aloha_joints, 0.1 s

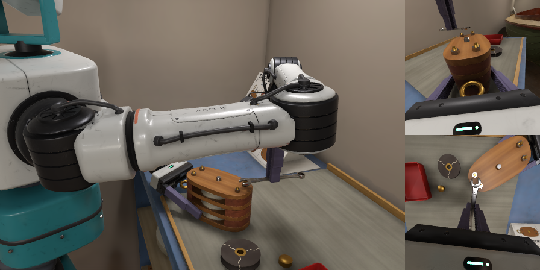R joints 97 35 -94 83 -84 90 -106, 531 -192 150, 0 1 -100, 44 90 1, 13. L joints 67 38 -111 101 -126 -11 8, 437 -60 34, 25 -92 -31, -97 -26 -1, 98. Torso joints 390. Base. Camera -59 -652 552, 58 72 -38, 79 -62 1
[1.170, 0.668, -1.934, 1.758, -2.203, -0.197, 0.133, 0.77, 1.693, 0.607, -1.649, 1.443, -1.468, 1.571, -1.856, 0.10, 0.390, 0.000, 0.000, 0.000]

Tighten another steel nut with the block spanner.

[1.165, 0.670, -1.929, 1.758, -2.197, -0.194, 0.134, 0.69, 1.695, 0.601, -1.651, 1.442, -1.472, 1.573, -1.851, 0.00, 0.390, 0.000, 0.000, 0.000]
